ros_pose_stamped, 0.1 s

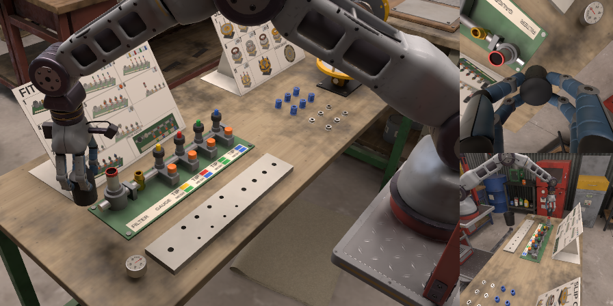R 838 364 955, 0 0 -100, -63 77 0, 30, tips 19 -24 146, 18 23 146, -18 23 146, -18 -25 146. Base. Camera 162 734 1576, 48 -63 -61, -78 -63 3
pose: {position: {x: 0.8381, y: 0.3640, z: 0.9554}, orientation: {x: 0.337, y: -0.941, z: -0.002, w: 0.000}}
gripper: {position: 0.0304}
thumb: {thumb_x: 0.0189, thumb_y: -0.0236, thumb_z: 0.1456}
index: {index_x: 0.0184, index_y: 0.0228, index_z: 0.1456}
middle: {middle_x: -0.0184, middle_y: 0.0233, middle_z: 0.1457}
ring: {ring_x: -0.0184, ring_y: -0.0246, ring_z: 0.1457}
base: {forward: 0.0000, left: 0.0000, turn_left: 0.000}

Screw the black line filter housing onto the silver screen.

pose: {position: {x: 0.8431, y: 0.3329, z: 0.9865}, orientation: {x: 0.487, y: -0.873, z: -0.002, w: 0.001}}
gripper: {position: 0.0158}
thumb: {thumb_x: 0.0187, thumb_y: -0.0104, thumb_z: 0.1412}
index: {index_x: 0.0184, index_y: 0.0018, index_z: 0.1377}
middle: {middle_x: -0.0184, middle_y: 0.0019, middle_z: 0.1378}
ring: {ring_x: -0.0184, ring_y: -0.0023, ring_z: 0.1377}
